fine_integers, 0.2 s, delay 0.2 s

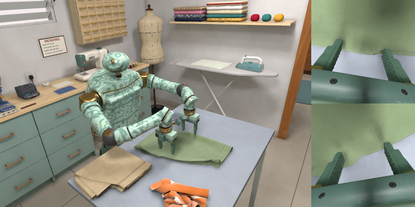R 584 -119 869, 0 1 -100, 100 -1 0, 71. L 589 112 867, 0 0 -100, -100 0 0, 72. Base. Camera 1152 -867 1598, -58 69 -43, 78 62 -5
58441,-11869,86916,-22307,-22043,-28,7146,58851,11227,86657,-22231,22174,82,7154,0,0,0

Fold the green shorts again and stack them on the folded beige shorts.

58457,-11841,84093,-22315,-22053,-46,7146,58804,11031,83858,-22224,22174,53,7154,0,-3,0
